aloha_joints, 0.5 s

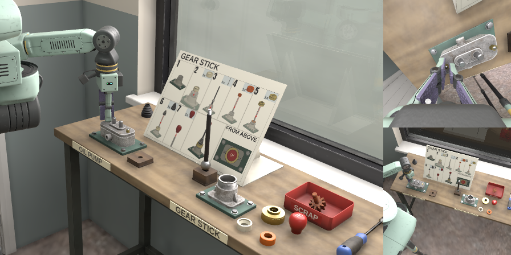R joints -89 95 74 128 76 99 154, 555 152 74, 0 0 -100, -26 -97 0, 8. Torso joints 591. Base. Camera -100 -1219 700, 53 75 -40, 82 -56 5
[-1.556, 1.666, 1.286, 2.236, 1.321, 1.733, 2.690, 0.06, 0.591, 0.000, 0.000, 0.000]

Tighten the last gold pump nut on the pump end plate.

[-1.556, 1.667, 1.285, 2.234, 1.319, 1.734, 2.691, 0.19, 0.591, 0.000, 0.000, 0.000]
